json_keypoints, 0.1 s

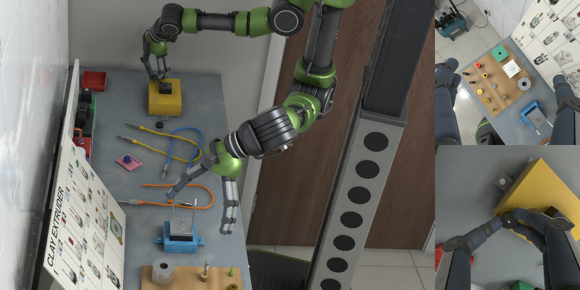R 570 -225 64, -5 2 -100, -86 50 5, 12, tips 0 -15 143, 12 15 146, -12 14 145. L 249 583 285, 23 51 -83, 91 -42 0, 126, tips 0 75 145, 12 -74 147, -12 -74 147. Base. Camera 91 1661 1281, 10 -79 -60, -97 -21 12
{"right": {"points": [576.7, -227.2, 183.7, 584.3, -233.3, 63.0, 556.6, -217.0, 64.8], "thumb": [0.0, -15.0, 143.2], "index": [11.5, 14.9, 145.7], "middle": [-11.5, 13.8, 145.3]}, "left": {"points": [221.4, 522.1, 384.2, 315.7, 552.1, 284.4, 183.2, 613.6, 284.7], "thumb": [0.0, 75.2, 145.4], "index": [11.5, -74.1, 146.5], "middle": [-11.5, -74.1, 146.5]}, "base": [0.0, 0.0, 0.000]}

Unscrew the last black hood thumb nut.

{"right": {"points": [574.0, -225.2, 185.1, 580.0, -227.1, 64.9, 560.5, -222.9, 65.5], "thumb": [0.0, 22.9, 116.3], "index": [11.5, -18.9, 125.8], "middle": [-11.5, -17.7, 127.4]}, "left": {"points": [220.4, 522.4, 384.1, 314.8, 552.5, 284.5, 182.3, 614.0, 284.6]}}
